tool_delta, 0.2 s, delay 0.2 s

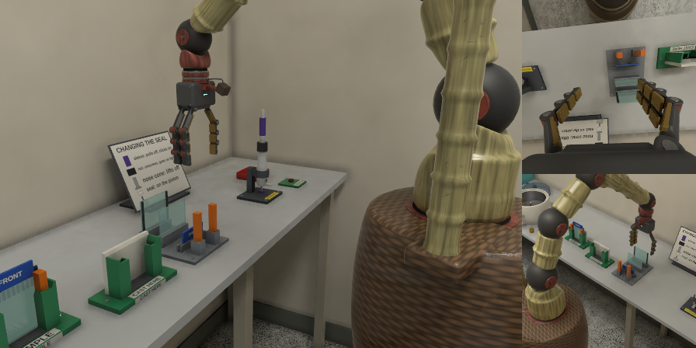R -149 253 1042, 1 100 0, -49 1 -87, 112. Camera 1266, 0 28 96, 100 -1 0

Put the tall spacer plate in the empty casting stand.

R434561543500498484500
